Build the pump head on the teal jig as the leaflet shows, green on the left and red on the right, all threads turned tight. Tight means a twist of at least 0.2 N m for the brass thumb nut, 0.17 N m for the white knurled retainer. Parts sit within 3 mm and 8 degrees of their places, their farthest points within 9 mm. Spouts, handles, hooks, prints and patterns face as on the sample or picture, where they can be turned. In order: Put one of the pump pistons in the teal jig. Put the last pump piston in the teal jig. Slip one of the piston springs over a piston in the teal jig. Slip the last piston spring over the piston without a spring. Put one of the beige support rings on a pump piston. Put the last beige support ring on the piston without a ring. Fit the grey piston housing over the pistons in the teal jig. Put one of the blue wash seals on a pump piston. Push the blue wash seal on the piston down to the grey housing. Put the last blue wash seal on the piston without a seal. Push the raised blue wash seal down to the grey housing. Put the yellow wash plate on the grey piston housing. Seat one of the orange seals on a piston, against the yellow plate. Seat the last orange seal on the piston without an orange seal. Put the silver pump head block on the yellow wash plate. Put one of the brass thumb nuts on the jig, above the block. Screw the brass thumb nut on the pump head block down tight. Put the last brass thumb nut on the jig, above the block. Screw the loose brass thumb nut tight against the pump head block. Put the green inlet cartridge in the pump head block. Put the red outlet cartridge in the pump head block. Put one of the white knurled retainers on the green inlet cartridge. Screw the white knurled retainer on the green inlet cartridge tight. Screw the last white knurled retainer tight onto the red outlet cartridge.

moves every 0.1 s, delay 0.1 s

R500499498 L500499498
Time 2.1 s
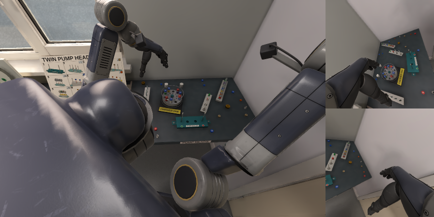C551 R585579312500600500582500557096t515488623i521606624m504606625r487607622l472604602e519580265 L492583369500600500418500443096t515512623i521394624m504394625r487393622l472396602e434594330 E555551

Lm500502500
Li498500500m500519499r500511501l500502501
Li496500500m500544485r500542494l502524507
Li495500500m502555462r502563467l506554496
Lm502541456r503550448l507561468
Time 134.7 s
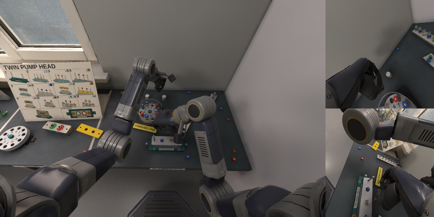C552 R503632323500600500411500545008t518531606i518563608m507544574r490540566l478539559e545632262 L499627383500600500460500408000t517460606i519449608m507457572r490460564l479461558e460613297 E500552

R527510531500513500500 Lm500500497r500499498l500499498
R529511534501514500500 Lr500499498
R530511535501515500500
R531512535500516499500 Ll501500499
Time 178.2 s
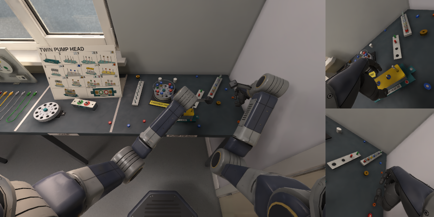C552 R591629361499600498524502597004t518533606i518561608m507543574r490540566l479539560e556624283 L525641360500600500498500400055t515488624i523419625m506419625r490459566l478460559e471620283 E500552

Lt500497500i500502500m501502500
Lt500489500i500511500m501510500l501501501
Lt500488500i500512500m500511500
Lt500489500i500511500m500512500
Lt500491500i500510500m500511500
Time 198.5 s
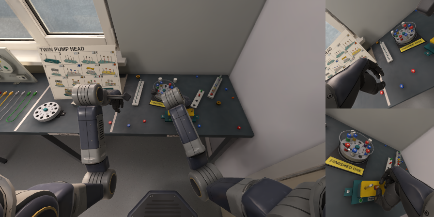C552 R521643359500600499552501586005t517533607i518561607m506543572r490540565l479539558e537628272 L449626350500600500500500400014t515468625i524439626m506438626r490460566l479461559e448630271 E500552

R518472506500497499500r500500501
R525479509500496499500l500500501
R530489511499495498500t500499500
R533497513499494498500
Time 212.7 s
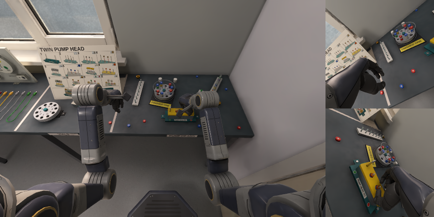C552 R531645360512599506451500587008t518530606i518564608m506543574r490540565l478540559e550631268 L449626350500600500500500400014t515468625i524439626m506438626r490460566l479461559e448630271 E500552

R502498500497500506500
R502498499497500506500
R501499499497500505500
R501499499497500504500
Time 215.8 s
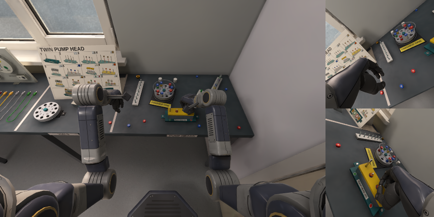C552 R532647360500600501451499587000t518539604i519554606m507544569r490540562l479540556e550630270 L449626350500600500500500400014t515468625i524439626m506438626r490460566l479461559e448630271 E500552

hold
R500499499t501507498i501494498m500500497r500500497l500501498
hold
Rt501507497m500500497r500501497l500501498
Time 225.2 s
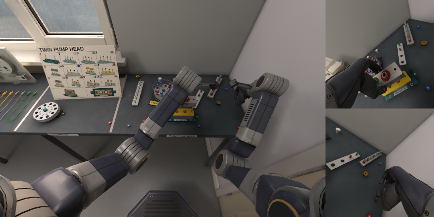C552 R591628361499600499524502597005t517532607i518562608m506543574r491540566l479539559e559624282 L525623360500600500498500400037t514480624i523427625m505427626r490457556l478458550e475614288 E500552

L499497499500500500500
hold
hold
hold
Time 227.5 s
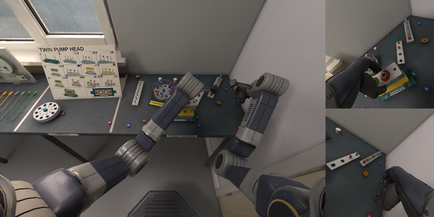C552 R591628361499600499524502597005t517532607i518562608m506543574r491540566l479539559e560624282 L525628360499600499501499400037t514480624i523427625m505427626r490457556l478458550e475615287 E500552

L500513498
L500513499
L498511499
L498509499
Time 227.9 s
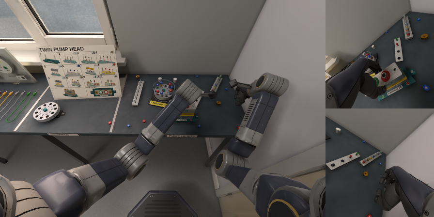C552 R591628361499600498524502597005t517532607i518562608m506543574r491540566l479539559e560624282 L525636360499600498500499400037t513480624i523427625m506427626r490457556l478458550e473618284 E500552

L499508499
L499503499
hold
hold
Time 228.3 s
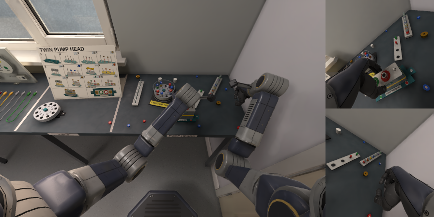C552 R591628361499600499524502597005t517532607i518562608m506543574r491540566l479539559e560624282 L526639360499600499500499400037t513480624i523428625m505427626r490457556l478458550e473618284 E500552

hold
L499495499
hold
hold
hold
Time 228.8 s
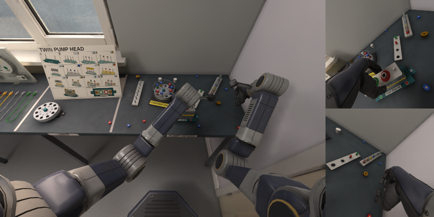C552 R591628361499600499524502597005t517532607i518562608m506543574r491540566l479539559e560624282 L526639360499600499500499400037t513480624i523427625m505427626r490457556l478458550e473618284 E500552

L499495498
hold
L499495499
hold
L499495498
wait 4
L499499499t503474493i499513497m500513496
Lt500498500i500501500m500501500
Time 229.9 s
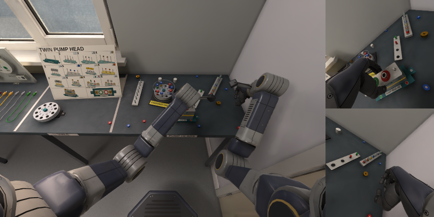C552 R591628361499600499524502597005t517532607i518562608m506543574r491540566l479539559e560624282 L525639360499600499500499400037t514480624i523427625m505427626r490457556l478458550e473618283 E500552

Lt500501500i500498500m500499500
Lt500502500i500497500m500497500
Lt500502500i500496500m500497500
Lt501507499i500494500m500494500r500501502l500501501
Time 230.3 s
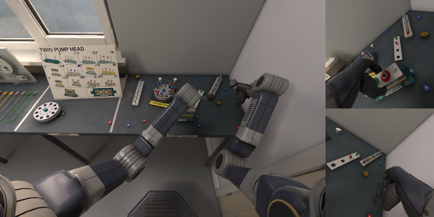C552 R591628361499600499524502597005t517532607i518562608m506543574r491540566l479539559e560624282 L526638360499600499500499400044t513483625i523425626m506425626r490457556l478458550e473618284 E500552

Lt501509499i500492500m500492499r500503503l500501503
Lt501506500i500496500m500495500r500502506l501502506
Lt501501500m501498499r500500505l500501504
Lr500500503
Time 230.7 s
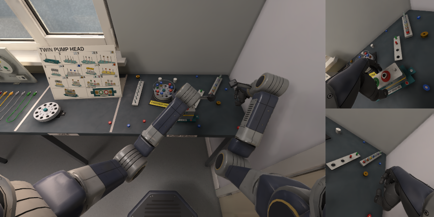C552 R591628361499600499524502597005t517532607i518562608m506543574r491540566l479539559e560624282 L526638360499600499501499400059t514491624i524418626m506417626r490459561l478460555e473618284 E500552

L499496499r500500502l500500502
L499489499t500499500r500500502
L498479500t500492500i500507499m500507500r500501504l501501503
L495471503500501501500t500496500i500501500m500501500r500501503
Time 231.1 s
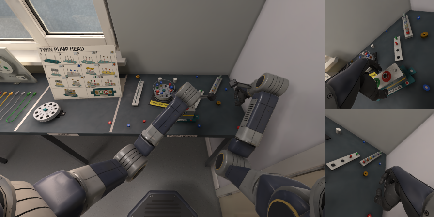C552 R591628361499600499524502597005t517532607i518562608m506543574r491540566l479539559e560624282 L525635360499600499500499400056t515489624i523418626m507418625r490459564l478460557e474617285 E500552

L489472509501504502500t501482498i500507499m500508499r499500500l501500500
L481482516502508504500t500496500i500505500m500504500r499500500l500500501
L473492524502511506500t500497500i500505500
L467498530503513508500t500501501i500504501m500504501r500500501
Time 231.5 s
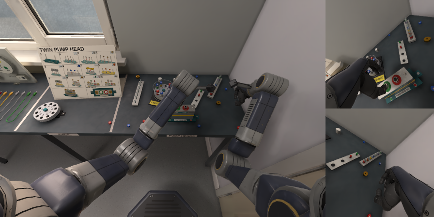C552 R591628361499600499524501597005t517532607i518562608m506543574r491540566l479539559e560624283 L519626366494600501492501400037t515478624i523426625m507425625r490460566l479461559e472614291 E500552

L466501531503514508500t501487498i500505499m500506499r501500499l500500499
L469502528503513507500t500499500i500502500m500502500r501500500l501500500
L474502523503510506500
L481501516502507505500m500499501
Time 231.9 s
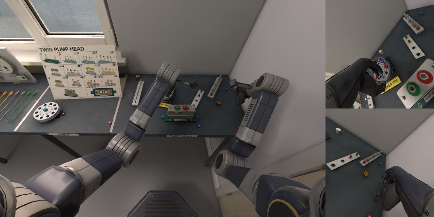C552 R591628361499600499524502597005t517532607i518562608m506543574r491540566l479539559e560624282 L507626378485599506475502403027t516472623i523430625m507430624r490460566l478461559e467613294 E500552

L489500509502505503500
L495499503
hold
hold
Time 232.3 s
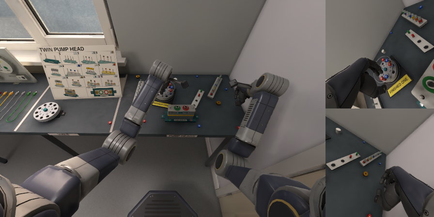C552 R592628361499600499524501597005t517532607i518562608m506543574r491540566l479539559e560624282 L501627383480597510467503406034t515478624i524429625m507429625r491460566l479461559e464612295 E500552

hold
hold
L500500499
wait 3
B502501500
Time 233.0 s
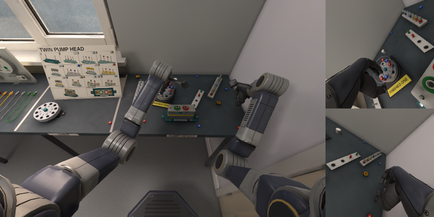C552 R591628361499600499524502597005t517532607i518562608m506543574r491540566l479539559e560624282 L502627383480598510467503406034t515478624i524429625m507429625r491460566l479461559e464613295 E500552

B510505500
B522511500
B533517500
B542522500
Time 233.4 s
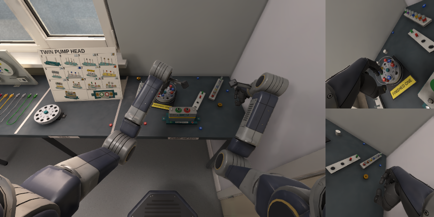C552 R591628362499600499524501597005t517532607i518562608m506543574r491540566l479539559e559624284 L501627384480597511467504406034t515478624i524429625m507429625r491460566l479461559e463613297 E500552

B547525500
L499500499 B549526500
B547524500
L501498496500500500500 B542522499
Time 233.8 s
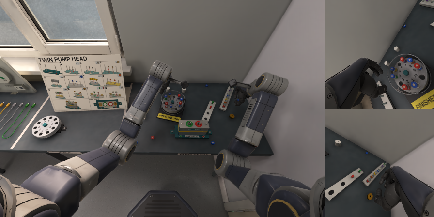C552 R592628361500600498524502597005t517532607i518562608m506543574r491540566l479539559e560624282 L502627383481598510467503406034t515478624i524429625m507429625r491460566l479461559e464613295 E500552

B534518499
B524512500
B512506501
hold
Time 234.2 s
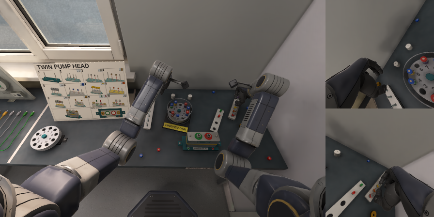C553 R592628360500600498524502597005t517532607i518562608m506543574r491540566l479539559e561624280 L502628382481598510467503406034t515478624i524429625m507429625r491460566l479461559e465613293 E500552

hold
hold
hold
hold
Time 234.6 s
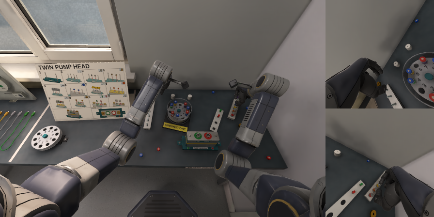C552 R591628361499600499524501597005t517532607i518562608m506543574r491540566l479539559e559624283 L502627383480598510467503406034t515478624i524429625m507429625r491460566l479461559e464613296 E500552

L498500501
hold
hold
hold
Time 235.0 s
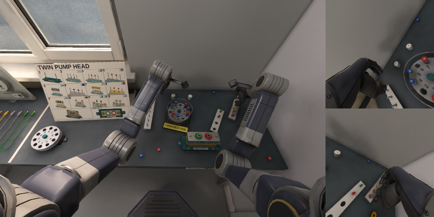C552 R591628361499600499524501597005t517532607i518562608m506543574r491540566l479539559e560624282 L502627383480598510467503406034t515478624i524429625m507429625r491460566l479461559e464612295 E500552

L498500500
L493504505501503501500
L486509511501506503500
L478515518502509505500
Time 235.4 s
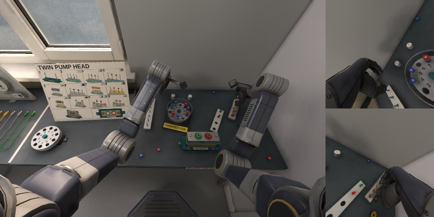C552 R591628361499600499524502597005t517532607i518562608m506543574r491540566l479539559e560624282 L499629386479597511463503407034t515478624i524429625m507429625r491460566l479461559e462613296 E500552

L472519524503511507500
L468523527503513508500
L467523529504514508500
L469522527504513507500
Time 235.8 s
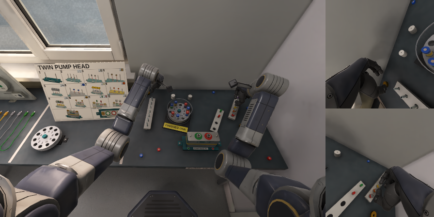C552 R592628361499600499524501597005t517532607i518562608m506543574r491540566l479539559e560624282 L486639398470593520446501416034t515478624i524429625m507429625r491460566l479461559e456612298 E500552

L474520522503510505500
L484518512502506503500
L493514504501503502500
L498508500
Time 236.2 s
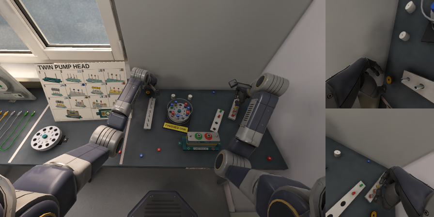C552 R592628361499600499524501597005t517532607i518562608m506543574r491540566l479539559e560624282 L478647405467591526438499422034t515478624i524429625m507429625r491460566l479461559e453610300 E500552

hold
L500500499
hold
hold
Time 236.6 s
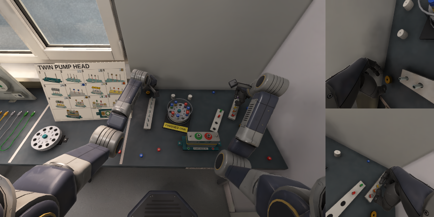C552 R592628361499600499524502597005t517532607i518562608m506543574r491540566l479539559e560624282 L478648405467591526438500422034t515478624i524429625m507429625r491460566l479461559e453610300 E500552

hold
L499506498501500499500
L499514498
L499517498
L499514499
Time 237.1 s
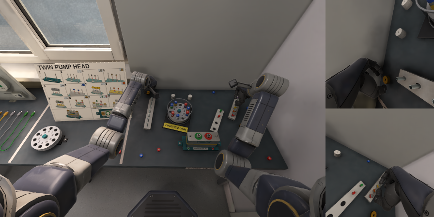C552 R592628361499600499524502597005t517532607i518562608m506543574r491540566l479539559e560624282 L478651405467591527438501422034t515478624i524429625m507429625r491460566l479461559e453611299 E500552

L499508499
hold
hold
Lt500496500i500504500m500504500
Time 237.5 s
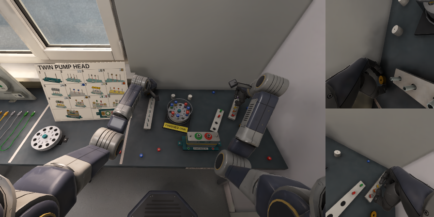C552 R592628361499600499524501597005t517532607i518562608m506543574r491540566l479539559e560624282 L478655405468591527438501422034t515478624i523429625m507429625r491460566l479461559e453612299 E500552

Lm500505500
Lt500496500i500505500m500505500
Lt500496500i501505500m500505500
Li501505500m500505500
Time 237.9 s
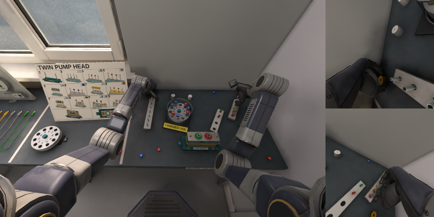C552 R592628361499600499524502597005t517532607i518562608m506543574r491540566l479539559e560624282 L478654405468591527438501422025t515474624i523433625m507434625r491460566l479461559e453612298 E500552

Lt500497500i500505500m500505500
Lt500502500i500506500m500500499
Li500506500
Lt500496499i500501499m500503499
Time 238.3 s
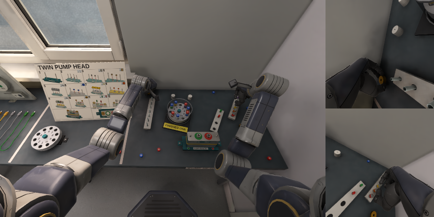C552 R592628361499600499524501597005t517532607i518562608m506543574r491540566l479539559e560624282 L478654405468591527438501422022t515474624i524438626m507436625r491460566l479461559e453612299 E500552

L499502498t501490498i499501499m500506499r499500498l500500499
Lt501485497i499503498m499507498r500500497l500500497
Li499504499r500500497
L499500499i500505499r500500497l501500497
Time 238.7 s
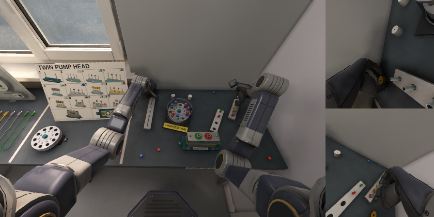C552 R592628361499600499524501597005t517532607i518562608m506543574r491540566l479539559e560624282 L478655405468591527438501422019t515472624i523438625m506438625r490460563l479461557e453612299 E500552

L499493499t501488497m500506498r500500497
L500485498r500500497l501499498
L504475496500498500500t500492498i499503499m500505498r500500497l500500498
L508470492500496500500l500500498
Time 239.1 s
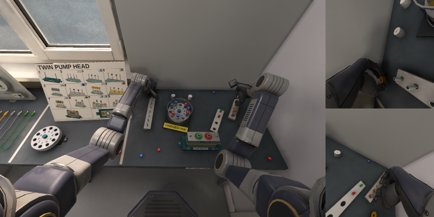C552 R592628361499600499524502597005t517532607i518562608m506543574r491540566l479539559e560624282 L479649404467591526439500421019t515472624i524438626m506437625r490460560l479460554e453611298 E500552

L514470488500494500500t501491498i499504499m500506498r500499497l500500498
L518473484500492500500t501490498l500499498
L521472481500491501500t501488497i499505498m500507497
L523471480500490501500r499499499l500499499
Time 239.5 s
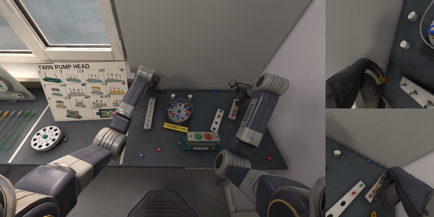C552 R592628361499600499524502597005t517532607i518562608m506543574r491540566l479539559e560624282 L486637398464591522448500415019t515472624i524438626m506438626r491459557l479460552e457612298 E500552

L522472482500490500500l500499499
L518477484500492500500r499499499
L512483488500494500500
L507489492500496500500
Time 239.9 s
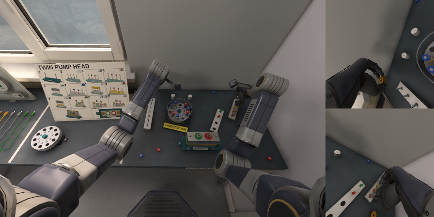C552 R591628361499600499524502597005t517532607i518562608m506543574r491540566l479539559e560624282 L494627391462591518459501409019t515472624i523438625m506438625r490458556l478459551e462610298 E500552

L504494496t500488497r500498499l500499500
hold
Lt500490498i500504499m500506498
Lt500492498i500503499m500505498
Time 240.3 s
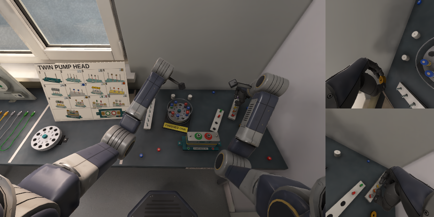C552 R591628361499600499524502597005t517532607i518562608m506543574r491540566l479539559e560624282 L495626390462591517460501408019t515472624i523438625m507438625r490457556l478458551e463609299 E500552

hold
B493498500
Lr500500501 B482493500
B470488500
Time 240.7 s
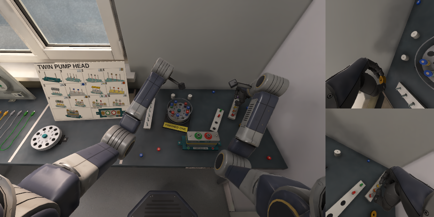C553 R592629360500600498524502597005t517532607i518562608m506543574r491540566l479539559e560624282 L495627390462591517460500408020t515473624i524438625m507438625r490457556l478458551e463609298 E500552

B459484500
B450482499
B444480499
B442478500
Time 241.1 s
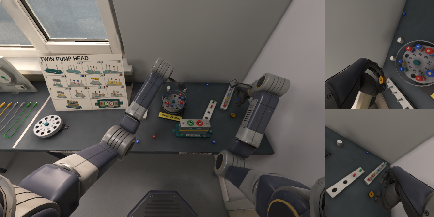C552 R592628360499600499524501597005t517532607i518562608m506543574r491540566l479539559e559624285 L495626390462591517460501408020t515473624i524438625m507438625r490457557l478458551e462610301 E500552

B443478500
L499500500 B447480500
B453483499
B462486500
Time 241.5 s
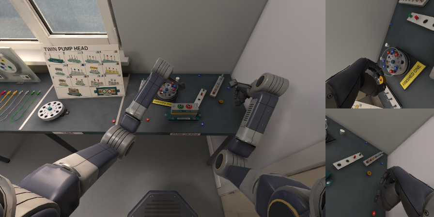C552 R591628361499600499524501597005t517532607i518562608m506543574r491540566l479539559e559624283 L495626391462591518460501408020t515473624i524438625m507438625r490457557l478458551e462609300 E500552

B473490500
B485494500
Li500502500m499506498
hold
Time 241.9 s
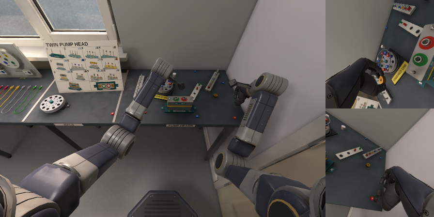C552 R591628362499600499524501597005t517532607i518562608m506543574r491540566l479539559e559624284 L495626391462591518460501408020t515473624i524438625m507438625r490457557l478458551e462609300 E500552

hold
hold
hold
hold
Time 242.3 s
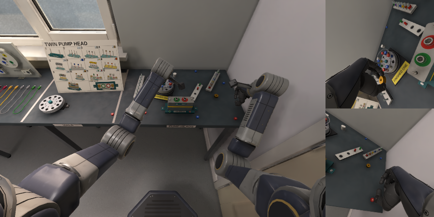C552 R592628361499600499524501597005t517532607i518562608m506543574r491540566l479539559e560624282 L495626390462591517460501408020t515472624i524438626m506438626r490457557l478458551e463609298 E500552

hold
hold
hold
hold
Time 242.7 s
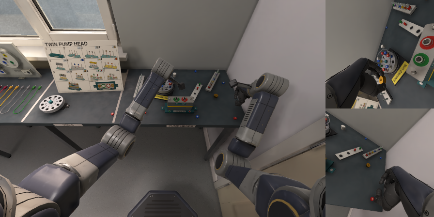C552 R592628361499600499524502597005t517532607i518562608m506543574r491540566l479539559e560624282 L495626390462591517460501408020t515472624i524438626m506438626r490457557l478458551e463609298 E500552

hold
hold
hold
hold
L506499493500497500500
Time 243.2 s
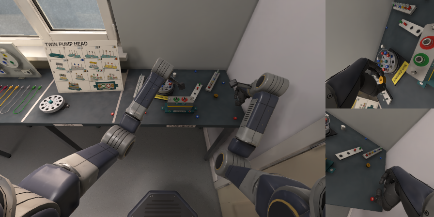C552 R592628361499600499524501597005t517532607i518562608m506543574r491540566l479539559e560624282 L495626390462591517460501408020t515472624i524438626m506438626r490457557l478458551e463609299 E500552

L513498486500494500500
L522497479500490500500
L526498475500487501500
L527498474500487501500
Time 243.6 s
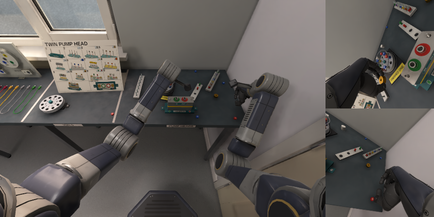C552 R592628361499600499524502597005t517532607i518562608m506543574r491540566l479539559e560624282 L502626384460591513470501404020t515472624i524438626m506438626r490457557l478458551e469609297 E500552

L524499477500488500500t500490498i499504499m500507497r500500499
L516504484500492500500t500489497
L507508492t501488497m500508496
L501507496499499500500t500492498i499502499m500506497
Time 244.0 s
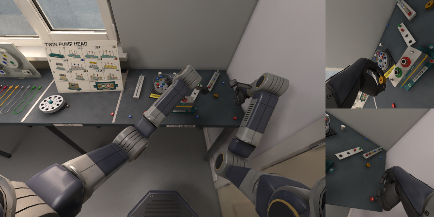C552 R591628361499600499524502597005t517532607i518562608m506543574r491540566l479539559e559624282 L511627375458591507485500401019t515472624i524438626m506438625r490457556l478458551e474608296 E500552

hold
L499499499
hold
hold
